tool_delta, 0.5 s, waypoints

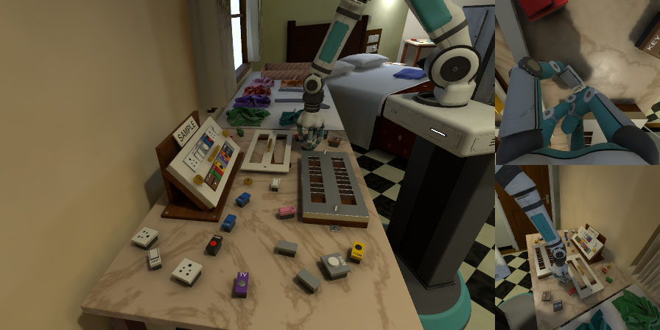R 232 480 957, 0 100 0, 43 0 -90, 35, tips 0 -46 147, -20 7 91, 9 13 148, -9 13 148, 14 4 118. Base. Camera 1294, -2 51 86, 100 5 0

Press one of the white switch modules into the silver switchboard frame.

R479531444500500531485t500506499i500499502m500495498r500495498l503501496
